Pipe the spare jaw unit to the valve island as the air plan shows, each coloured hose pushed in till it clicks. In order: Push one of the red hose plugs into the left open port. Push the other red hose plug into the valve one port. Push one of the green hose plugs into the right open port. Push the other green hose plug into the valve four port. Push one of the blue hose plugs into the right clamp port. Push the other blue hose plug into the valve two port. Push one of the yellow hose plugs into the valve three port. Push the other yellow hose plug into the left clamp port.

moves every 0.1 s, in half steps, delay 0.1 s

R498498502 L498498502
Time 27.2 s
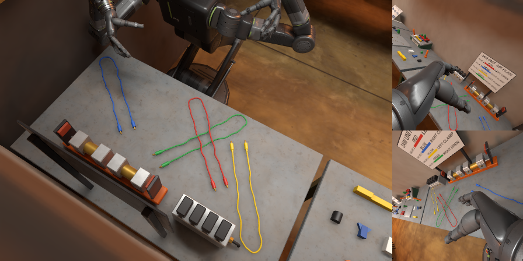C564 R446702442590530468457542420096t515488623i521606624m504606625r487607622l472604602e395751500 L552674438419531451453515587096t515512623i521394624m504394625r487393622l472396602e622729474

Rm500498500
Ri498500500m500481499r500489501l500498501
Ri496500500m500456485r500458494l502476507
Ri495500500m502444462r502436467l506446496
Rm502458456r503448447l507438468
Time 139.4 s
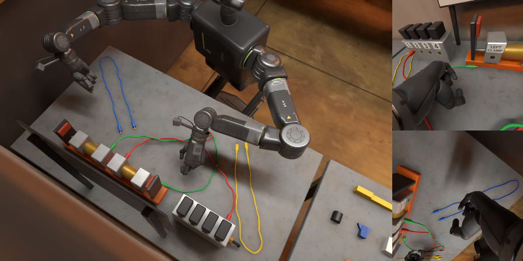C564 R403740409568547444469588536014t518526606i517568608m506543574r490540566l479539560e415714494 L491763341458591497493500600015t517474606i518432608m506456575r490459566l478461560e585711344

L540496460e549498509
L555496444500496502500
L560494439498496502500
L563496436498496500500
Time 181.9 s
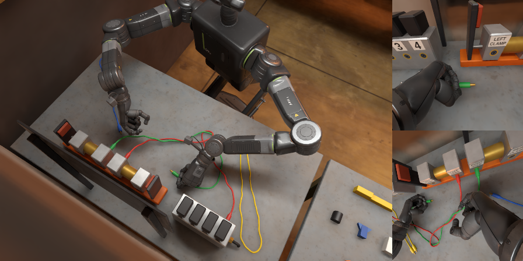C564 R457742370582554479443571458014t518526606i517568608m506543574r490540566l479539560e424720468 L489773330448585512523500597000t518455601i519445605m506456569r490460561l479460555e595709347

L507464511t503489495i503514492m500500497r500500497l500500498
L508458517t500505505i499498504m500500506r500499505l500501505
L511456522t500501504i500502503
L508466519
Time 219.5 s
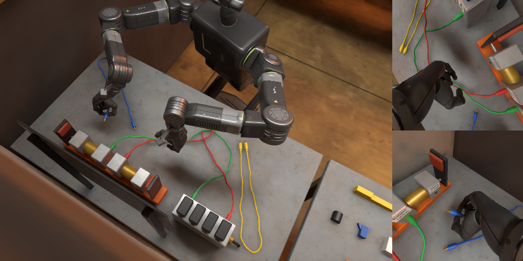C564 R416751388510590457407524528002t518534606i518558608m507545562r490542556l478541551e419714477 L471743359434571524437430535014t517474607i518432608m506457574r490459566l479461560e563692348

R488500509497534488500 L434498570522504534500
R484508504497534488500 L444498560519504529500
R481516496496530491500 L457498545515504521500
R480532482497518495500 L477498524509502514500
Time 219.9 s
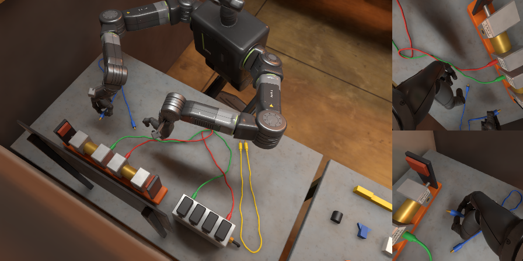C564 R413752388507588454419532549002t518534606i518558608m507545562r490542556l478541551e421716474 L458742372422552534454415525014t517474607i518432608m506457574r490459566l479461560e559697347

R479544470 L492498510
R480538468500502500500
R483522469t501513494i503486492r500501500
R490508482500500500500t501515492i503484490
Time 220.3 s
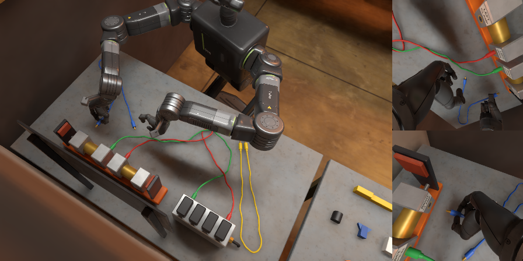C564 R408760382506588452422534553002t518534606i518558608m507545562r490542556l478541551e423719469 L456742374420547536458412523014t517474607i518432608m506457574r490459566l479461560e559698347

R496502493t501511495i503488493r500501499l500501500
Rt501510495i502489494
R500498500t502510495
hold
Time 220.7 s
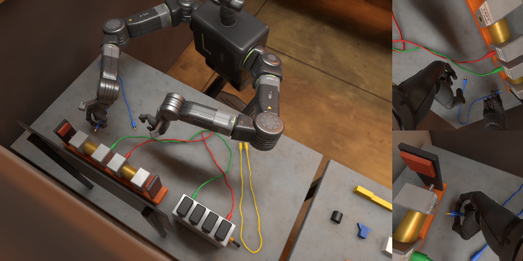C564 R407761380506588453422534553002t516534606i522557607m507545562r490543555l478542551e424719468 L456742374420547536458412523014t517474607i518432608m506457574r490459566l479461560e559698347

R500498502
hold
hold
hold
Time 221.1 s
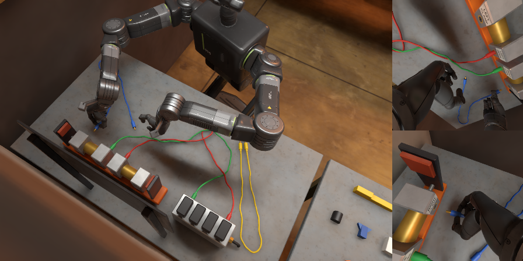C564 R407761380506588453422534553002t517534606i518557607m507545562r490543555l478542551e423719468 L456742374420547536458412523014t517474607i518432608m506457574r490459566l479461560e559698347

hold
L502500502
Le498492502
hold
L500496502
hold
